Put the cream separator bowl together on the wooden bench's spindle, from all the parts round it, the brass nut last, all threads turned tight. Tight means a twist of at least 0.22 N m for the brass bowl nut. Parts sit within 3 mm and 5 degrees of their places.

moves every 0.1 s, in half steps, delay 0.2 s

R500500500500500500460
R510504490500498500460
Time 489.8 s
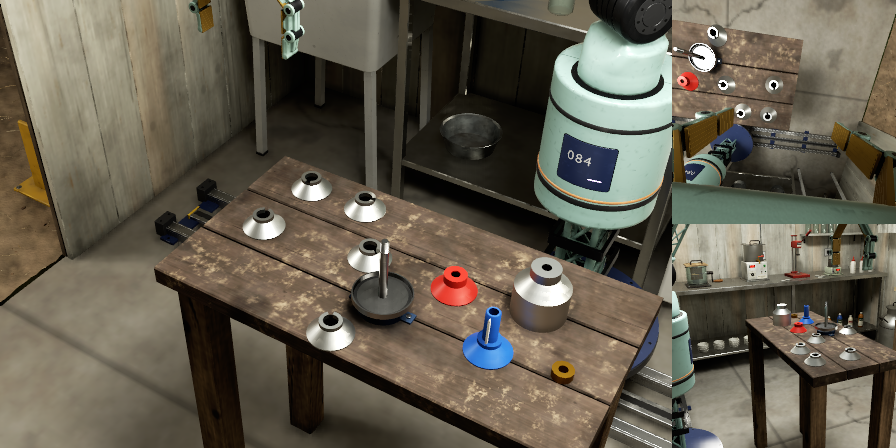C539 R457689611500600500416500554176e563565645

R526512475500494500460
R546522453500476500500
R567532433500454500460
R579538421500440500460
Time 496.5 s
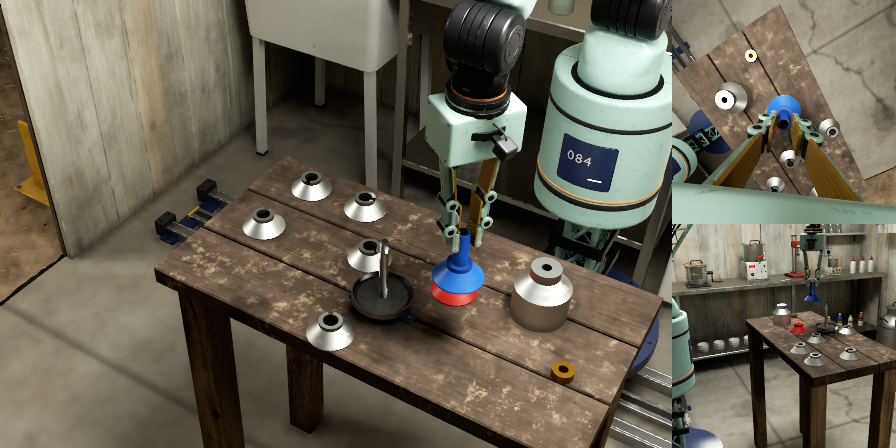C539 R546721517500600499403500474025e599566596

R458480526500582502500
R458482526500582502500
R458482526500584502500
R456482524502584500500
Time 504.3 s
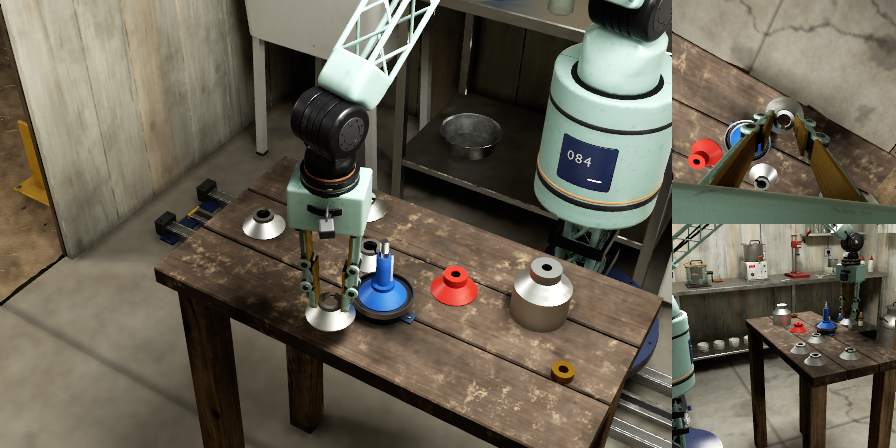C539 R494750518499600499406499533041e564593586

R553406537502570498500
R574434552502570498500
R586466558502566498500
R574508550504558497500
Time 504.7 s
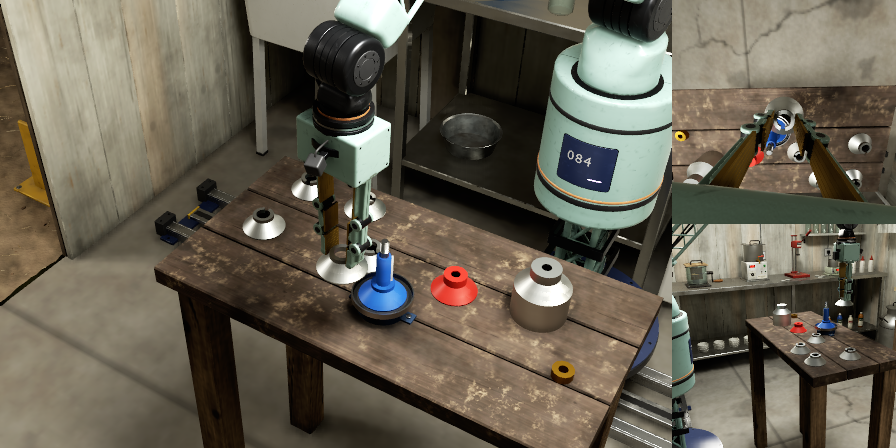C539 R503728524499600499435500576041e576577597

R553536535503548495500
R525554516503534493500
R509548506503520495500
R500532500
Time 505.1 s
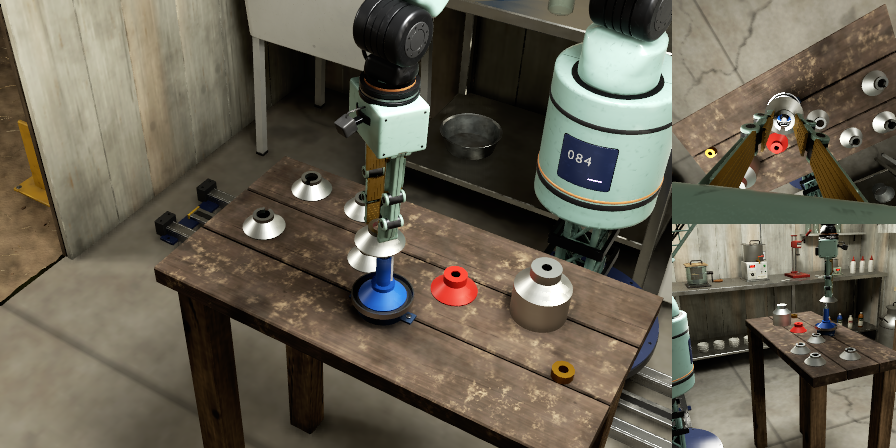C539 R517731533499600499471500596041e581572599

R500518500500502500500
hold
hold
hold
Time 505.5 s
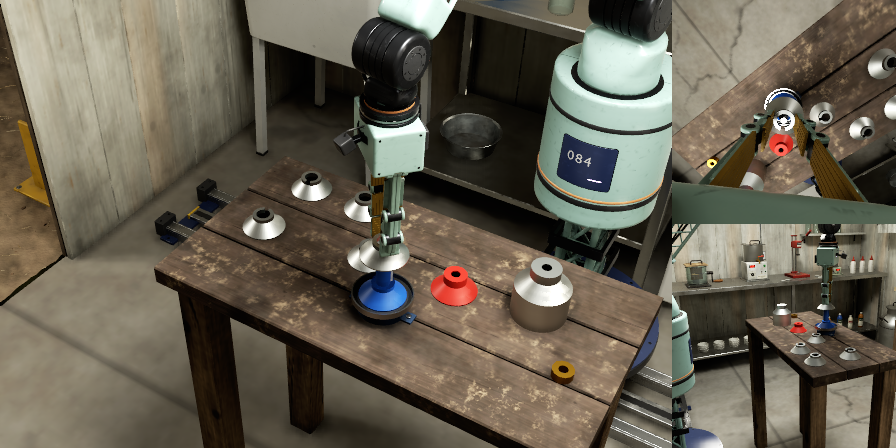C539 R517737534500600501476500597041e579575597

hold
R500518500
R500536500
R500544498
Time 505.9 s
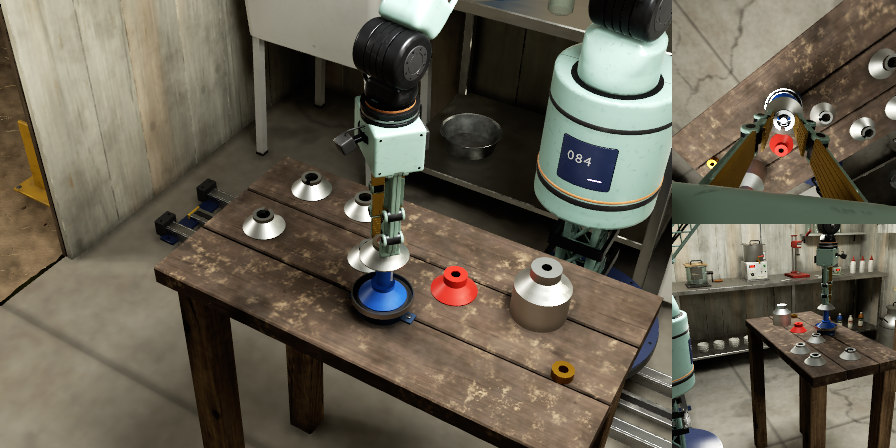C539 R517738534500600500476500597041e578575597

R500538500
R500542500
R500550500
R500554500
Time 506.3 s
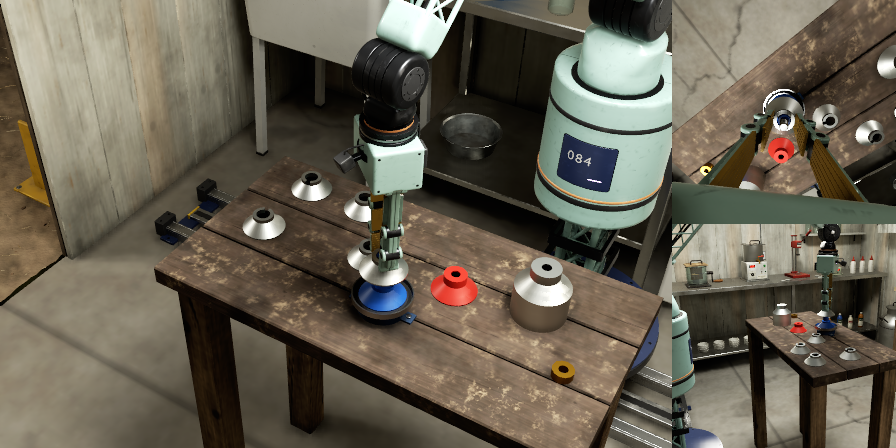C539 R517746534500600500476500597041e576579594

R500550500
R500532500
R500518500
hold
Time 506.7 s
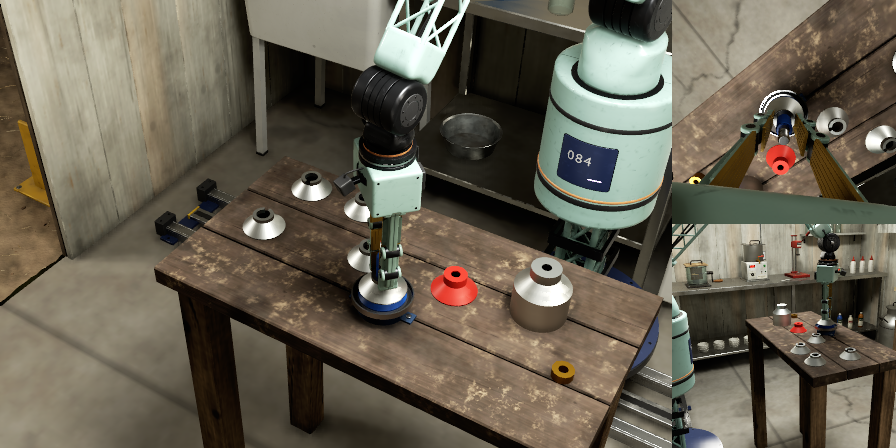C539 R517758533500600500476500597041e571585590

hold
R500504500500500500514
hold
hold
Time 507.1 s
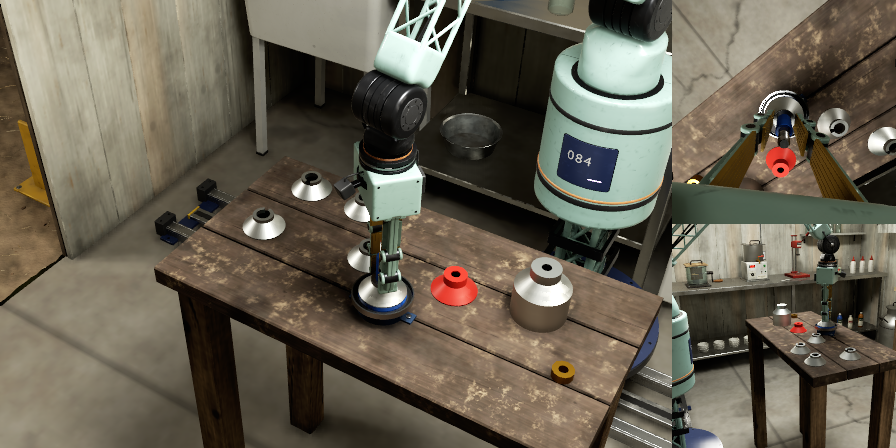C539 R517758533500600500476500597041e571585590

hold
R500494502500500500504
R500476500500502500500
R500450500500506500500
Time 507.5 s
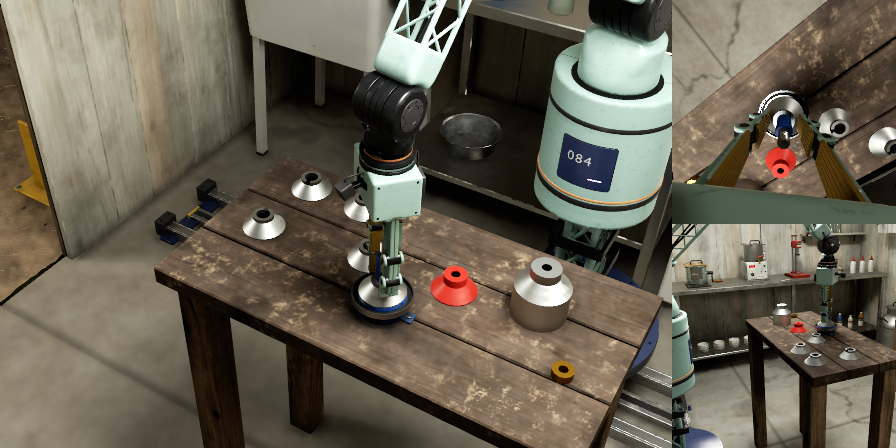C539 R517759534500600500476500597057e571585589

R502418500500520500500
R500398502502536500500
R499394506502542500500
R497410515500540498500
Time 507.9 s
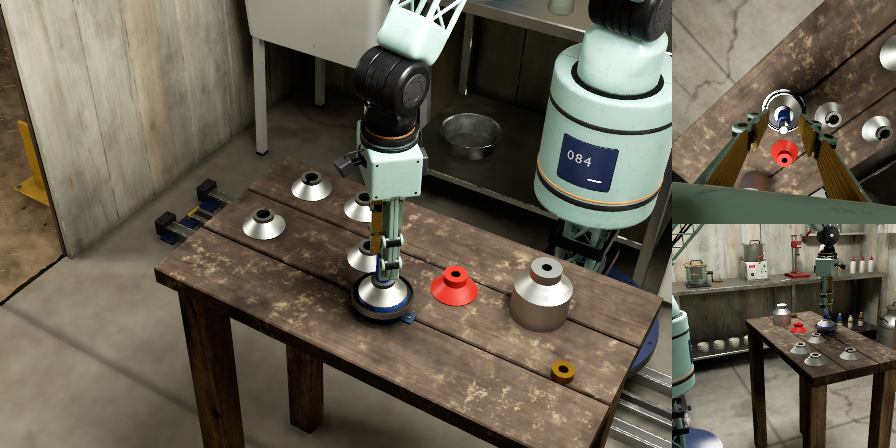C539 R517746534500600500487500599059e575580594

R493446542500538498500
R489482571502536498500
R485516594502540498500
R484540604502546500500
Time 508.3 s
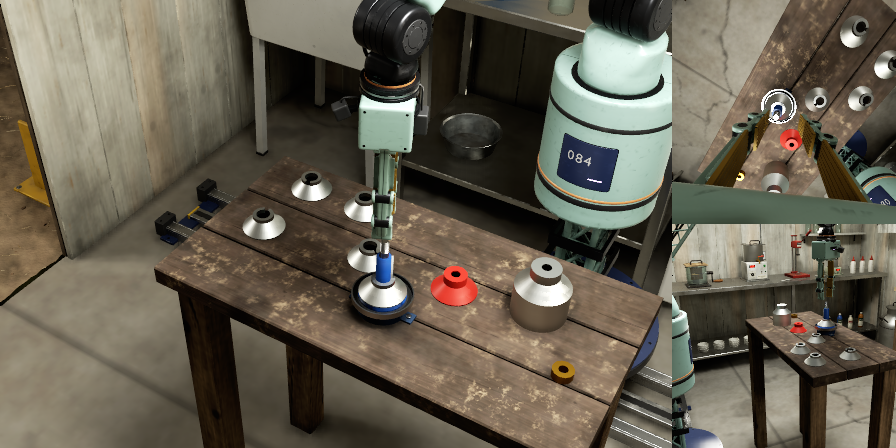C539 R517729540500600499517501599059e582570603

R487566596502548500500
R489588575502548500500
R493604550504548499500
R498604533504544501500
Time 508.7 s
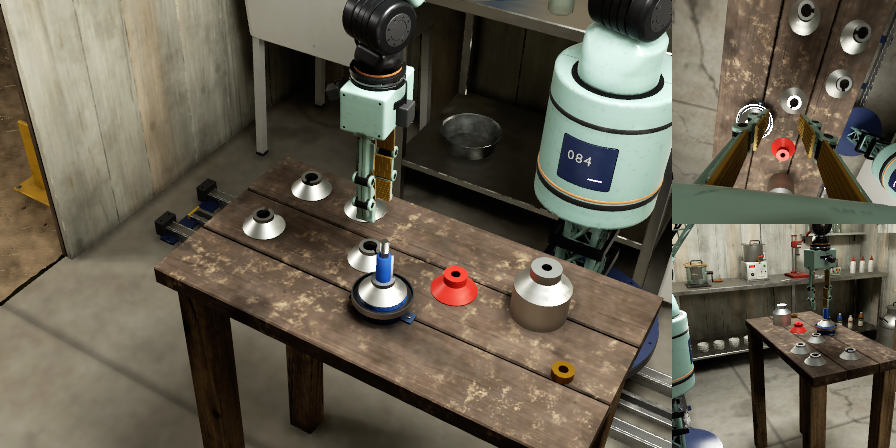C539 R513743562500600499553501585059e574570612

R499584514502530502500
R499558506500516502500
R500532502
R500516500
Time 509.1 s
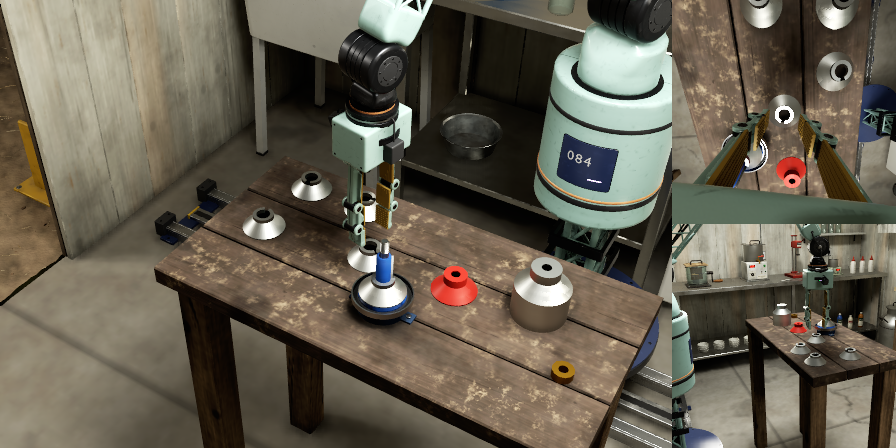C539 R513760567501600500571500570059e566577608

hold
R500502500
hold
hold
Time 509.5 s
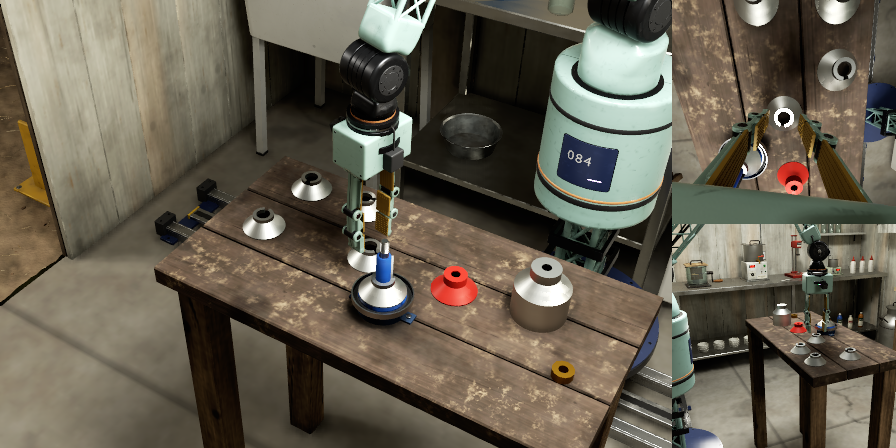C539 R513763567500600500572500569059e564579606

R500516500
R500532500
R500532500
R502516500
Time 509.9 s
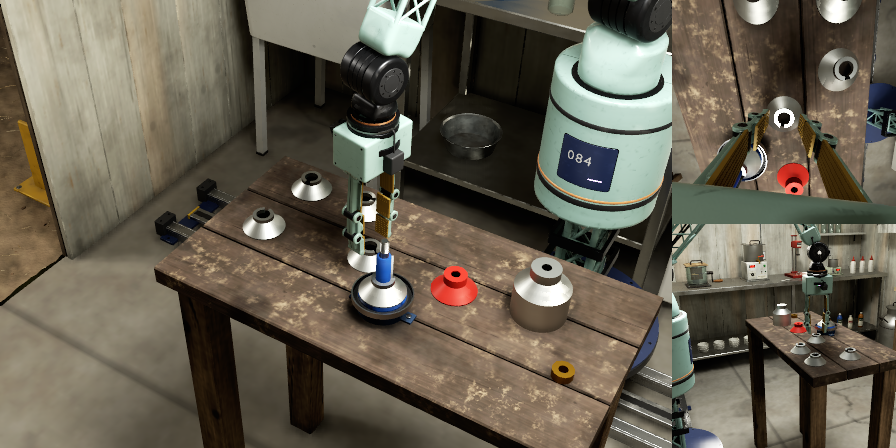C539 R513767567500600500572500569059e562582605

hold
hold
hold
R498500500500502500474
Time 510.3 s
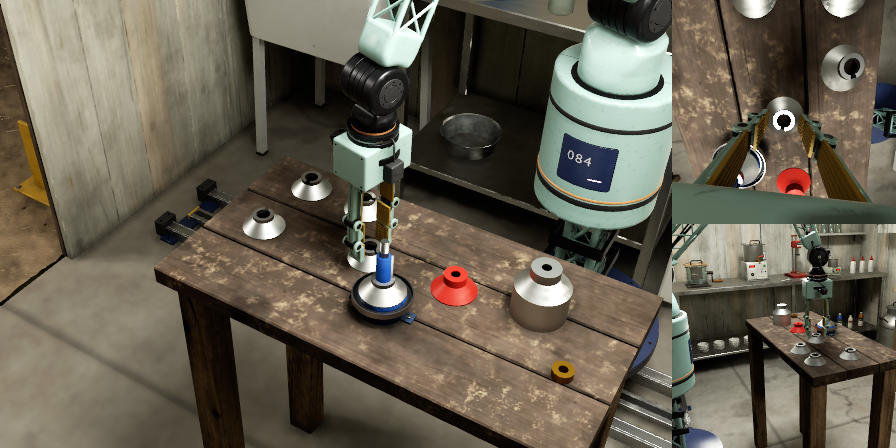C539 R513769567500600500572500569059e561583604

hold
R500500500
hold
hold
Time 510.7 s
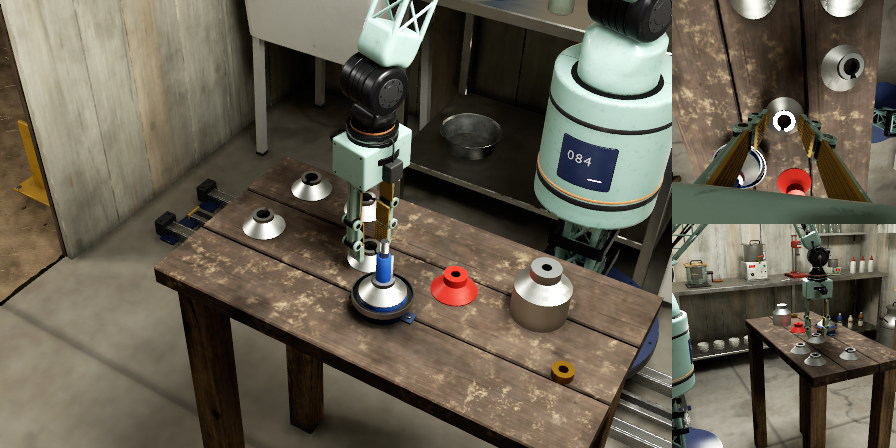C539 R513769567500600500573500569052e561583604

hold
hold
hold
R500480500500496500500
R500452500500492500500
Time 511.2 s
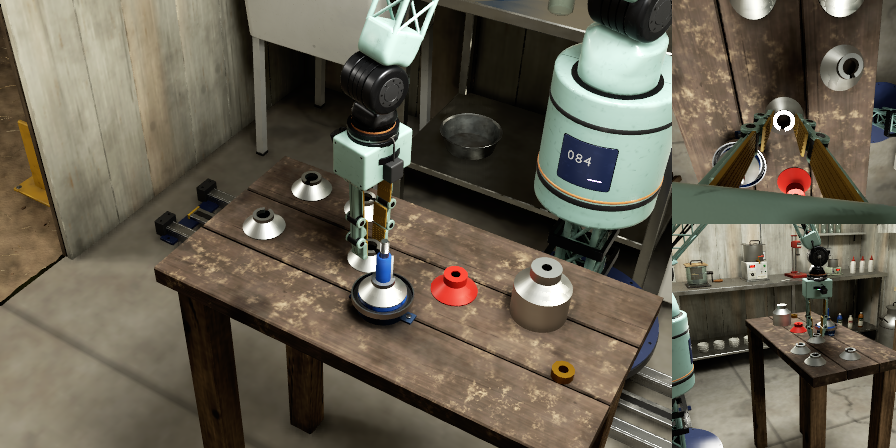C539 R513768567500600500573500569041e561583604

R500414500500474500500
R500390498502454500500
R502378489502444498500
R504382475502442498500
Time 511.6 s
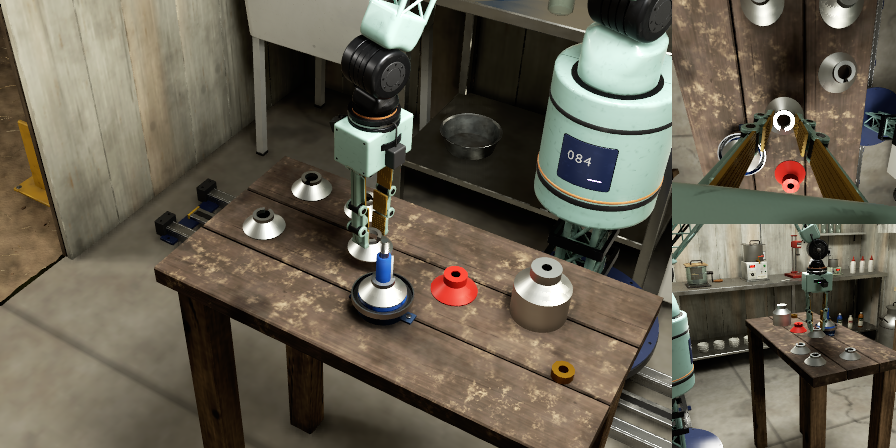C539 R513755567499600499562501578041e570573610

R507396448502440498500
R510412421502440498500
R514444396502440500500
R516474385500442500500
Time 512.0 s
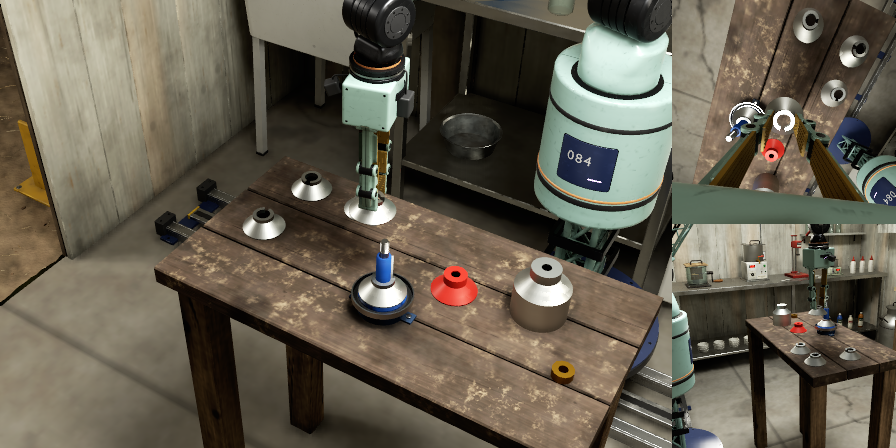C539 R514733561500600500528501596041e579566614

R514510398498446500500
R510536423496454499500
R506550456494468499500
R503550483496482499500
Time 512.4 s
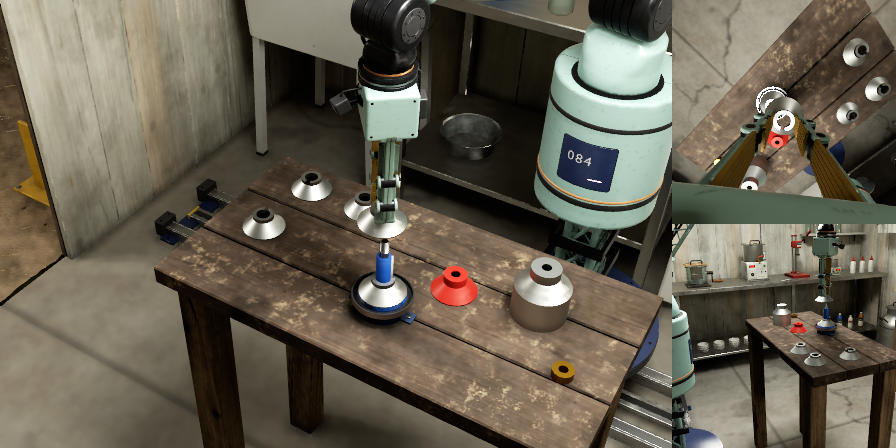C539 R517726539500600502486498599041e582569604

R502536498496492501500
R500520500
R500504500
hold
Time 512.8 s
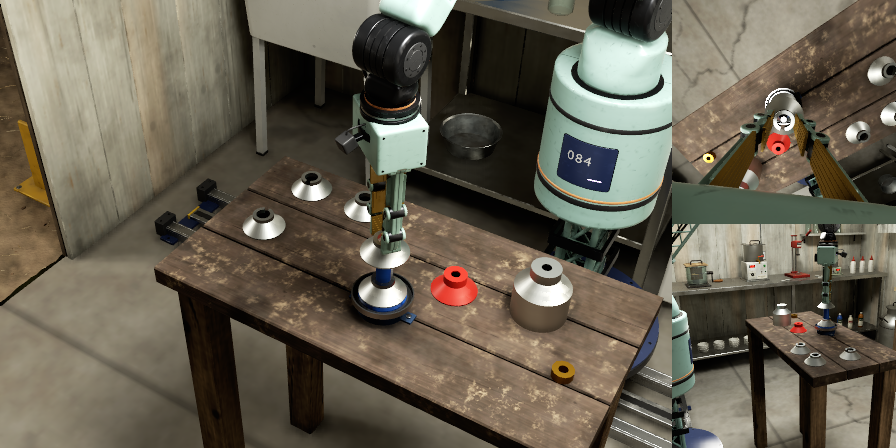C539 R517737534500600500469500595041e579574598

R500502500
hold
R500504500
R500518500
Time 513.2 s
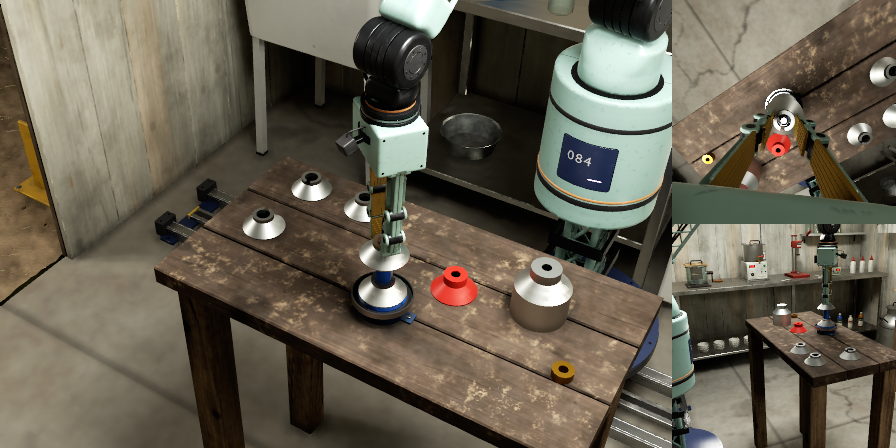C539 R517737534500600500469500595041e579575598

R500532500
R500538500
R500536500
R500538500
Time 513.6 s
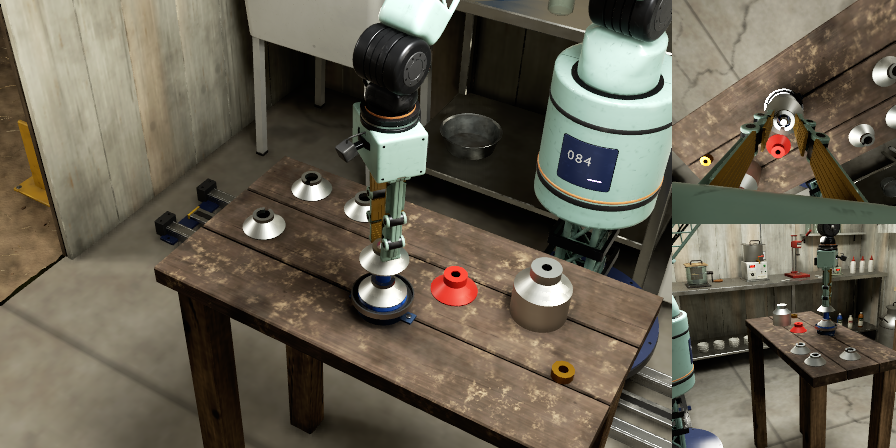C539 R517742534500600500469500595041e577577595

R500542500
R500544500
R500542500
R500528500
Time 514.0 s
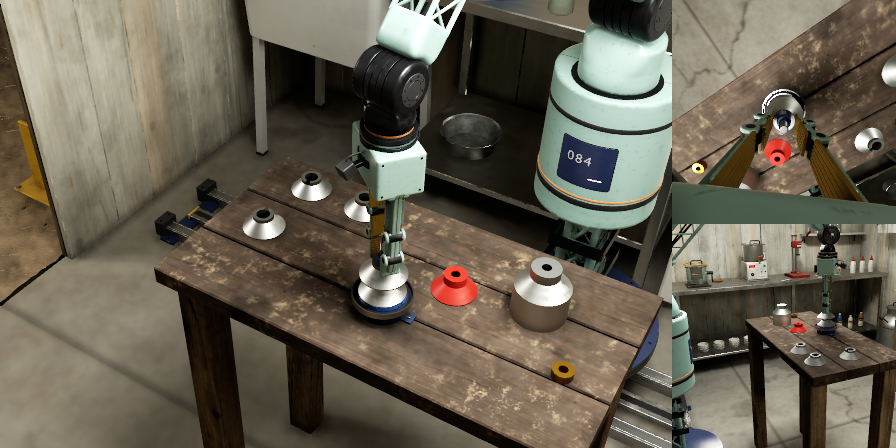C539 R517749534500600500469500595041e574580593

R502514500
R502504500
hold
hold
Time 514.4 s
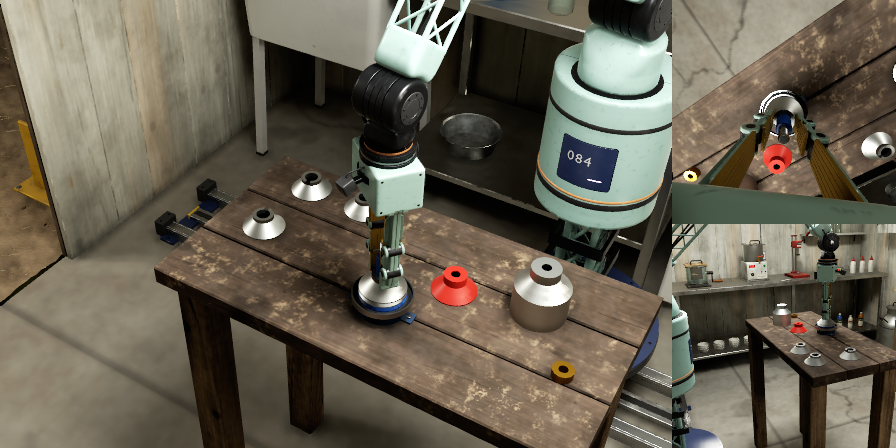C539 R517756534500600500469500595041e572583591

R500502500500498500513
hold
R500502500500500500500
hold
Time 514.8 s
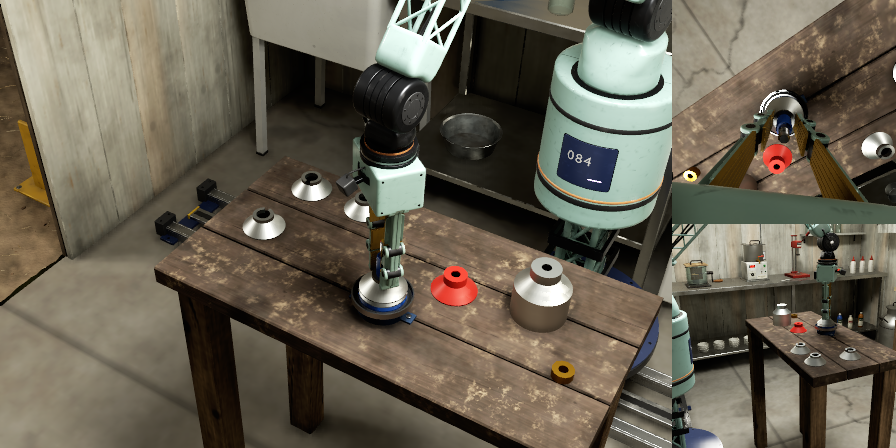C539 R517756534500600500469500595044e572583591

R500486500500500500505
R500462500500502500500
R500428500500508500500
R500396500500516500500
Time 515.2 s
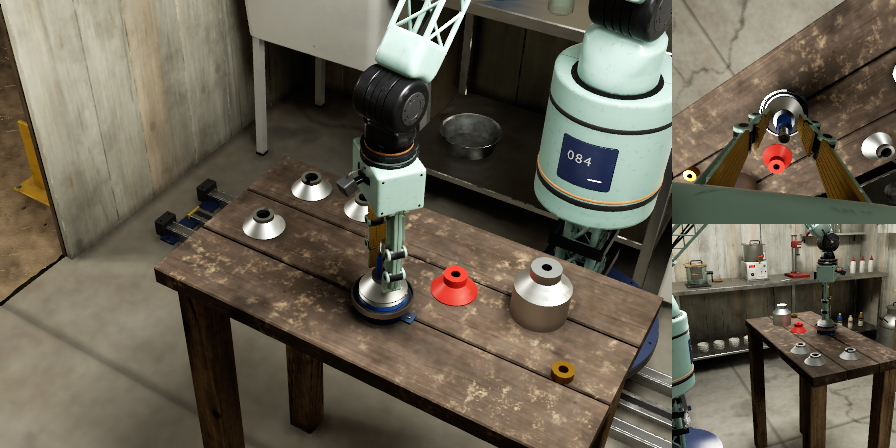C539 R517754533500600500469500595059e574582592

R500390510500518500500
R496410525502518498500
R493454552502518498500
R493502583502520498500
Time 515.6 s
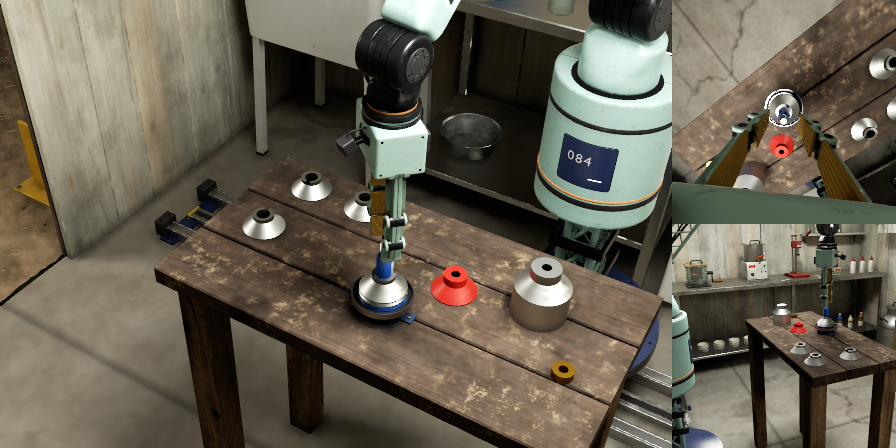C539 R517733535499600499480500598059e581571601

R491536607502522498500
R488552614500524500500
R489556618502526500500
R491554619502526500500
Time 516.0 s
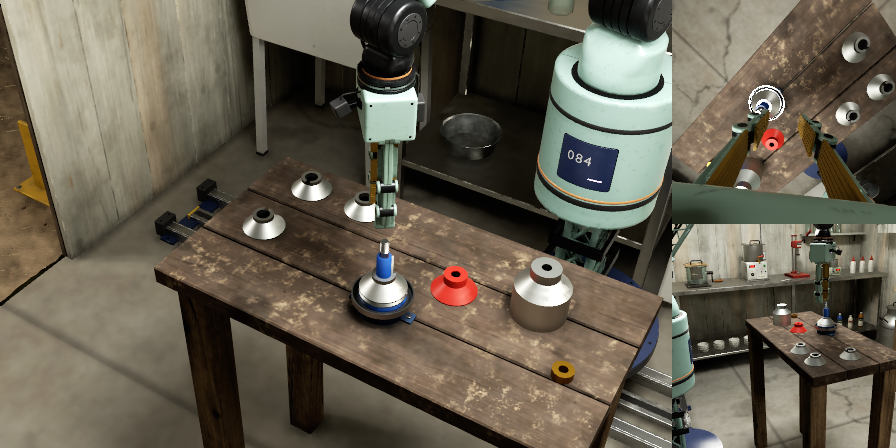C539 R516733551500600500493500600059e580568609

R488556616504524499500
R491556619504524501500
R491556618504524501500
R490556614504524499500
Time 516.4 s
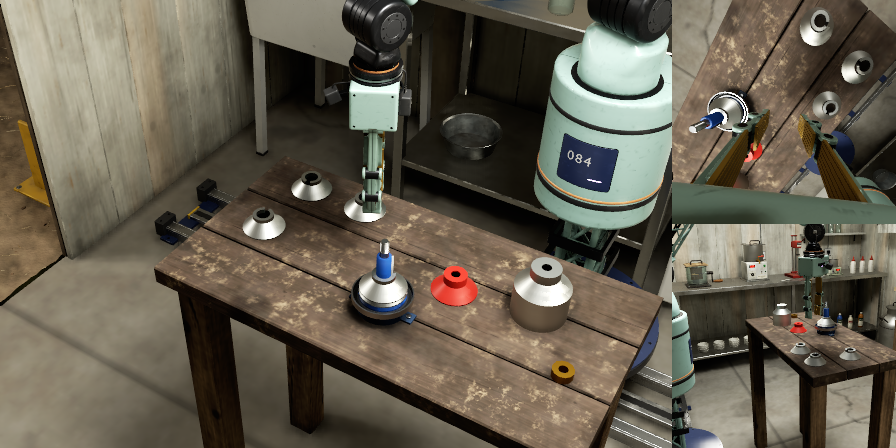C539 R514747579500600499515501599059e571568621

R493552595504520499500
R496550566504514501500
R498538535
R498526513
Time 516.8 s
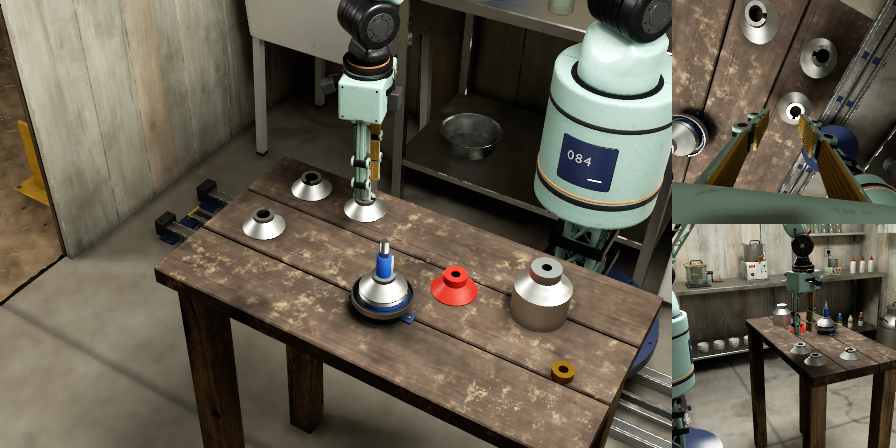C539 R512757600501600498529501596059e563570628

hold
R500504498
hold
hold
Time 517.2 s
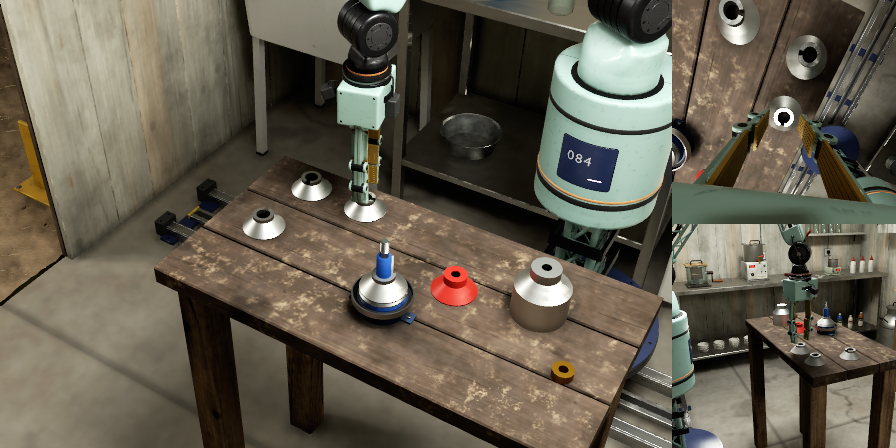C539 R512763604500600500532500595059e559573628

hold
R500516500
R500532500
R500532500
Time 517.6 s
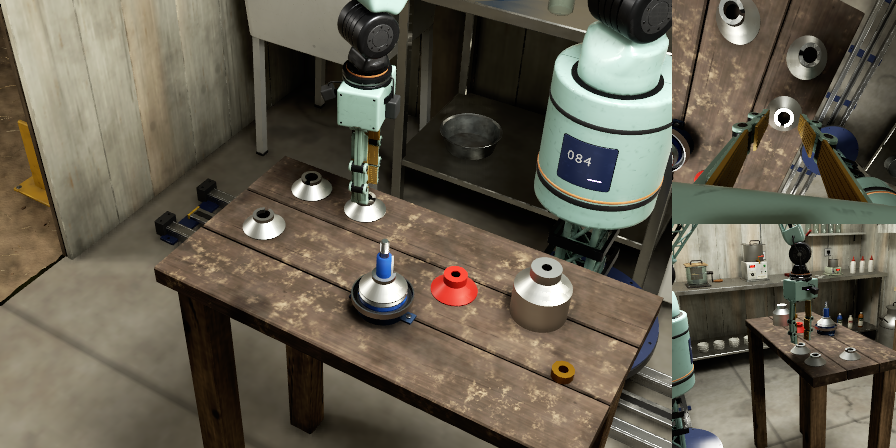C539 R512763604500600500532500595059e558574627

R500516500
hold
R500502500
R502500502500500500473
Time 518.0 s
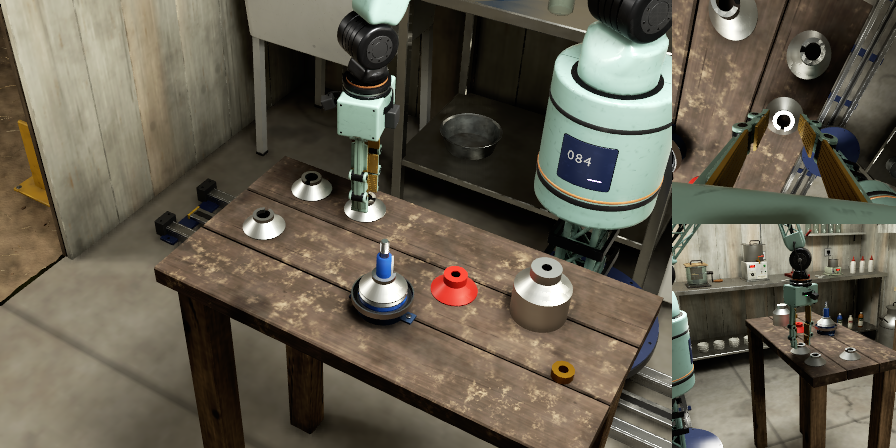C539 R512769604500600500532500595059e555577626

hold
R500500500
hold
hold
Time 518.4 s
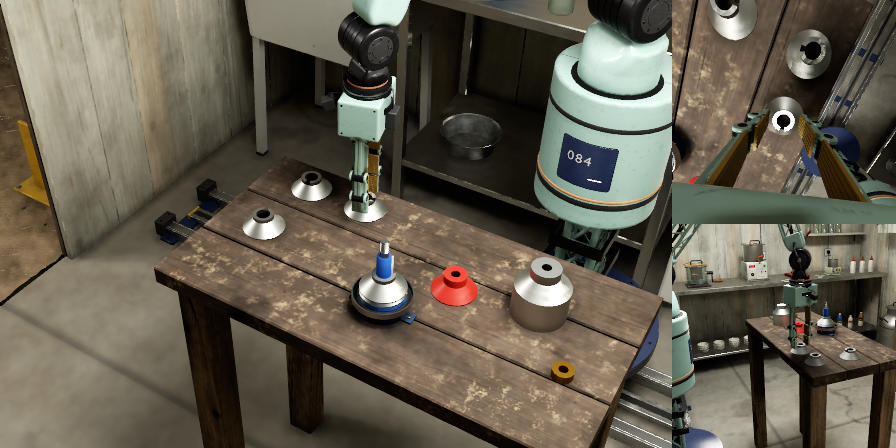C539 R512769604500600500532500595051e555577626

hold
hold
hold
R500480498
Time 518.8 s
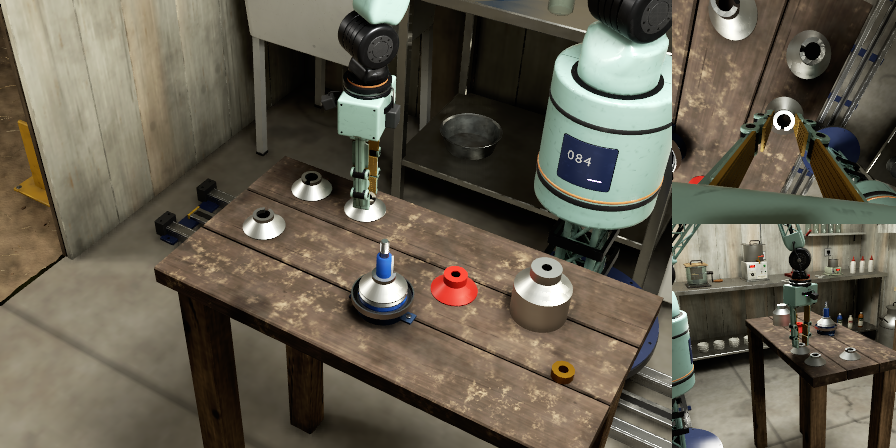C539 R512768604500600500532500595041e556576626

R499450496500498500500
R503416483500490500500
R503400463500480500500
R505402436500476498500
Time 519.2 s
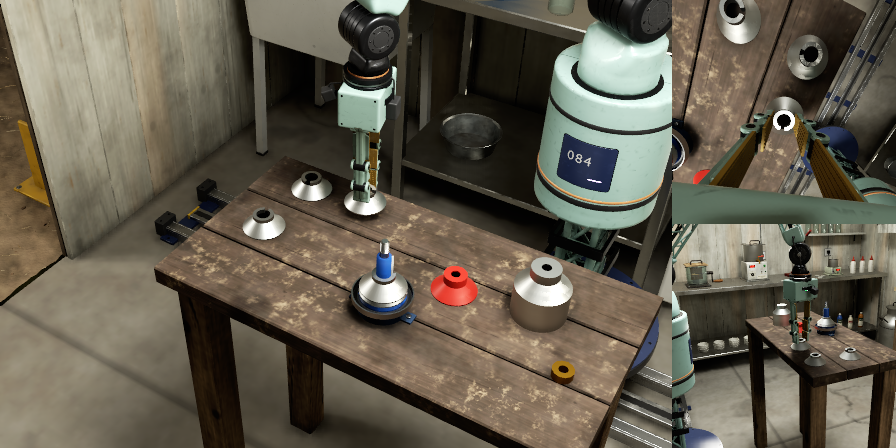C539 R512761604500600500530500595041e559573627

R507416413500476498500
R507436393500476498500
R510450384500474498500
R509458381498474498500
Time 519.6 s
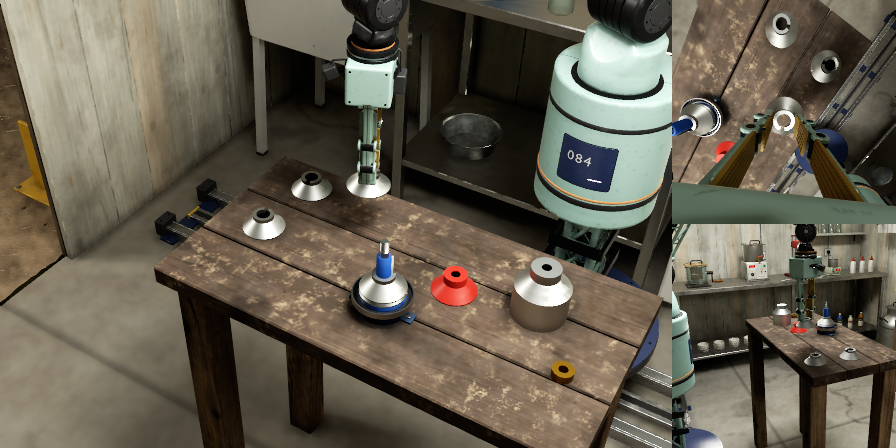C539 R513741589499600501513500599041e574564627

R511458380498474498500
R511456380496474499500
R511458380496474499500
R509462382496476499500
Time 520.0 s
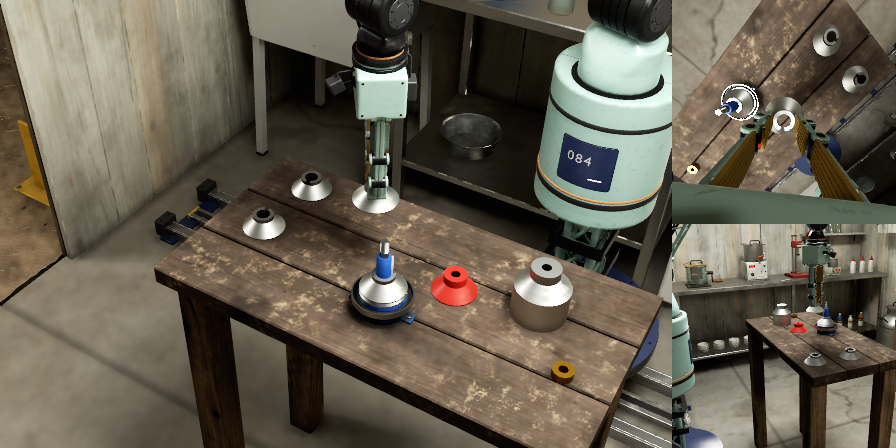C539 R515730560500600502492498600041e581565614

R508474389496478501500
R507508413496480501500
R505540440496482499500
R501558469496488499500
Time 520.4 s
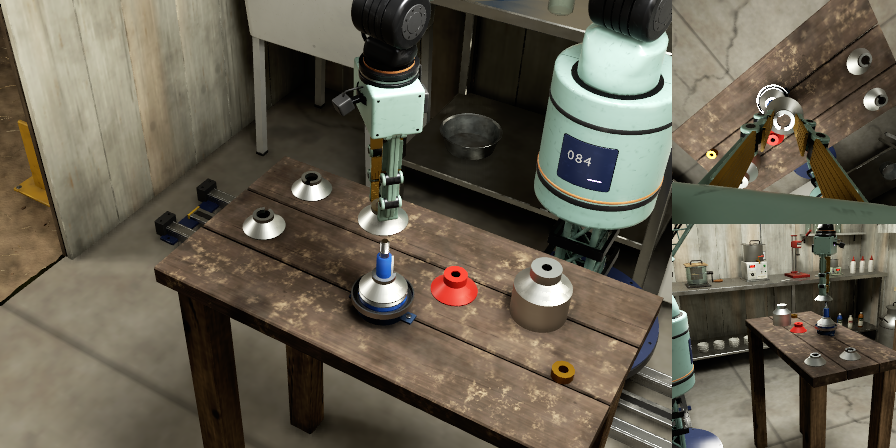C539 R517725538500600502475498597041e583569603

R500556490496492501500
R500538500
R500520500
R500506500
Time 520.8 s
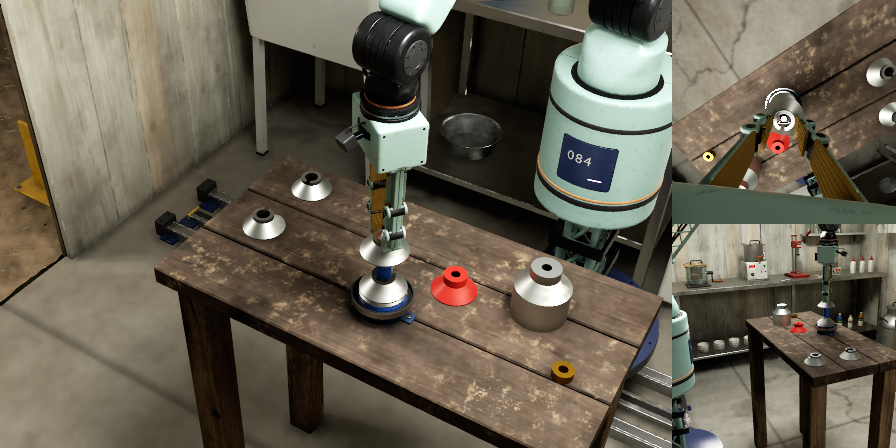C539 R517735534500600501468499595041e580574598

hold
hold
hold
R500520500
R500540500
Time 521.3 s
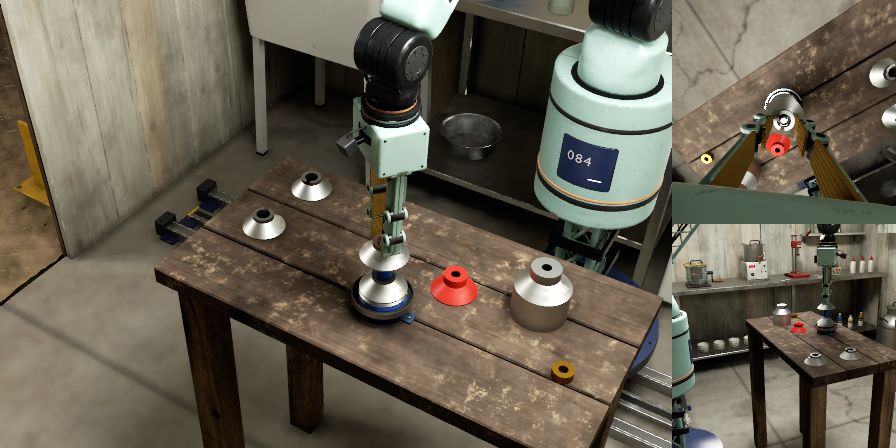C539 R517737534500600500468500595041e579575598

R500548500
R500542500
R500542500
R500546500
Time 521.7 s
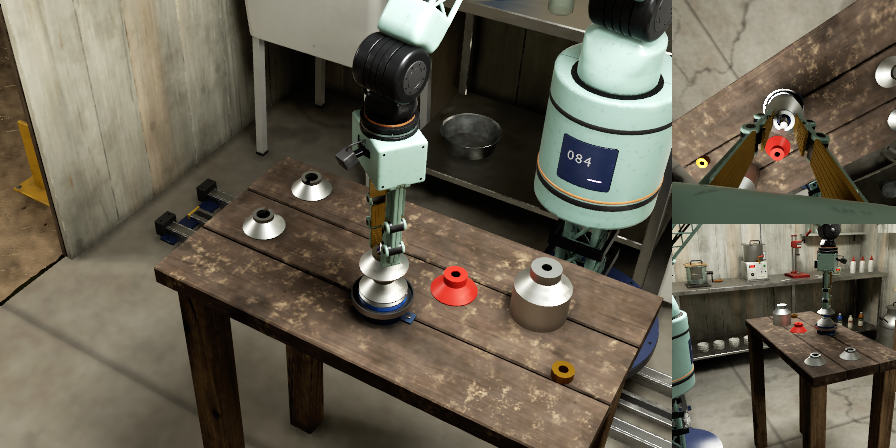C539 R517744534500600501468499595041e576578595

R500536500
R500518500
hold
R500502500
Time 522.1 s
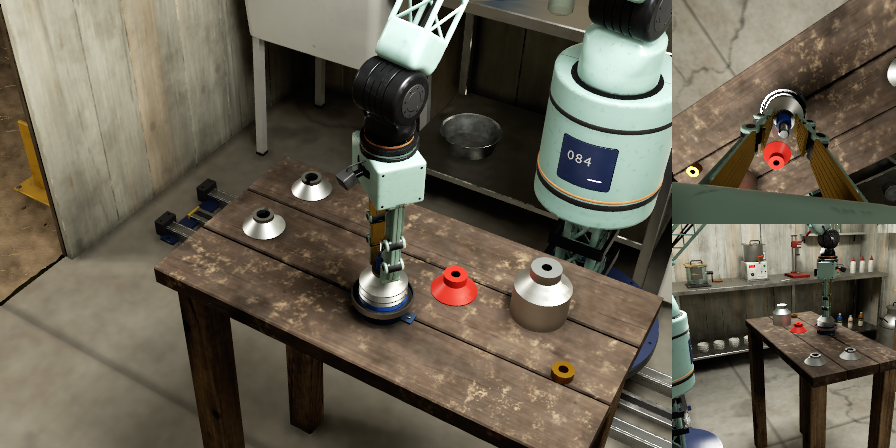C539 R517753533500600501469499595041e573582591

hold
hold
R500502500500500500513
hold
hold
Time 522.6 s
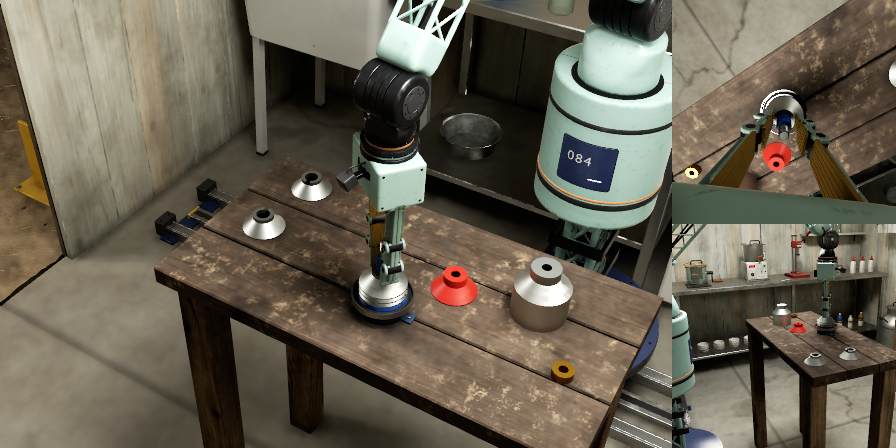C539 R517753534500600500468500595041e573582591

hold
R500486500500500500505
R500464500
R502434500500494500500
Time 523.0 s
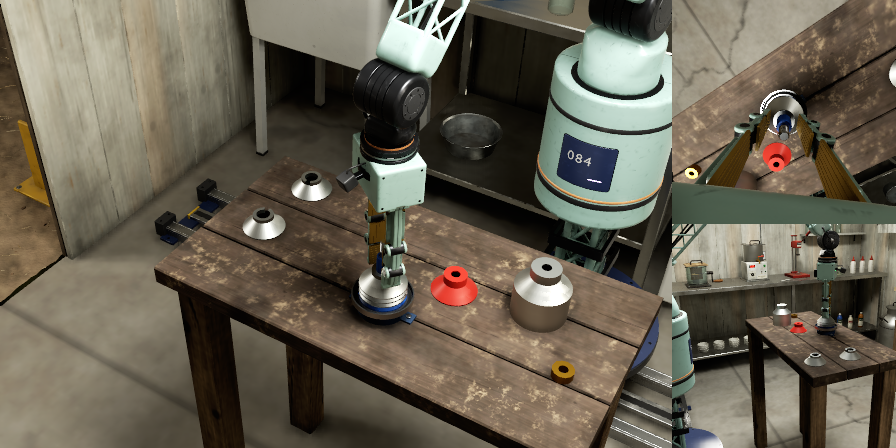C539 R517753534500600500468500595057e573582592

R500406500500482500500
R493406507500478498500
R481430520500480498500
R460472538502480498500
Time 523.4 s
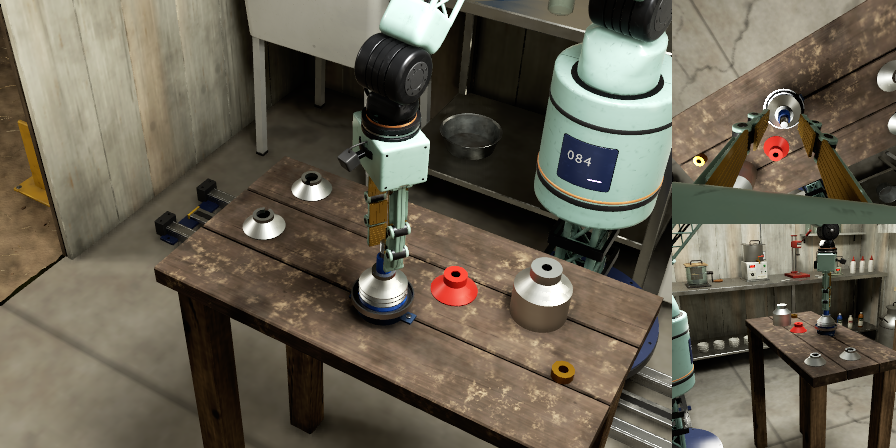C539 R517737534499600500461500592059e580573599

R440508560502476500500
R421530577502474500500
R416536584500472500500
R414534587500470500500
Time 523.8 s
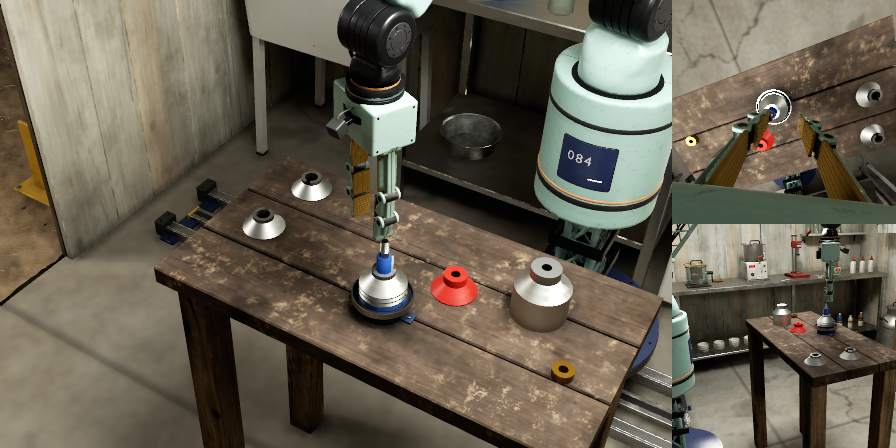C539 R510732541500600500448500585059e577572604

R414534589500470502500
R414534587503472504500
R414536587503472504500
R416534584501470504500
